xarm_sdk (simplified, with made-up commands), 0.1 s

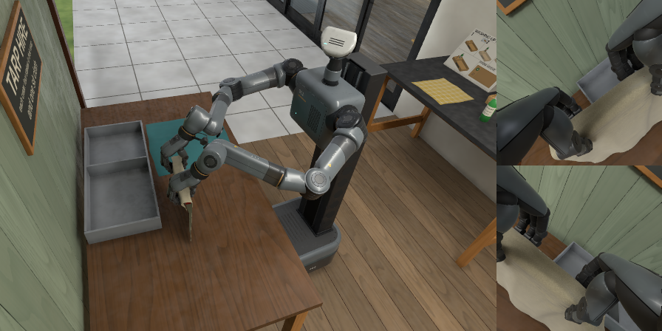R 722 15 214, 1 6 -100, 100 -6 1, 31, tips 16 11 124, 25 60 126, 6 57 126, -13 53 122. L 737 156 214, -1 -6 -100, -98 21 -1, 33, tips 17 -16 124, 25 -67 125, 6 -63 125, -14 -59 121. Base. Camera 932 947 1129, -36 -63 -69, -90 43 7
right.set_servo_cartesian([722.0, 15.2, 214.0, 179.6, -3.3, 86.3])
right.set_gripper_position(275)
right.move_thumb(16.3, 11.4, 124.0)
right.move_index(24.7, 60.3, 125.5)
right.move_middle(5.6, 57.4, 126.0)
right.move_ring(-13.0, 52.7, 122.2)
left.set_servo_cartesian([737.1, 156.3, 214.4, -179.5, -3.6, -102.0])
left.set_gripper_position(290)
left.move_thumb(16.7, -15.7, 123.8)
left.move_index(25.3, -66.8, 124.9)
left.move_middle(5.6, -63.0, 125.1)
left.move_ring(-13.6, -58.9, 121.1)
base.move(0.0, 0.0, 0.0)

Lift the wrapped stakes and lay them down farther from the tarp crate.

right.set_servo_cartesian([683.3, 20.4, 192.1, 179.9, -3.3, 86.3])
right.set_gripper_position(146)
right.move_thumb(17.9, 36.6, 120.1)
right.move_index(23.7, 49.2, 121.6)
right.move_middle(5.6, 49.2, 122.5)
right.move_ring(-12.4, 49.0, 121.0)
left.set_servo_cartesian([698.5, 160.5, 192.6, -179.8, -3.9, -102.0])
left.set_gripper_position(161)
left.move_thumb(18.4, -37.2, 119.8)
left.move_index(24.3, -56.9, 121.9)
left.move_middle(5.6, -56.7, 122.6)
left.move_ring(-13.6, -56.0, 120.1)
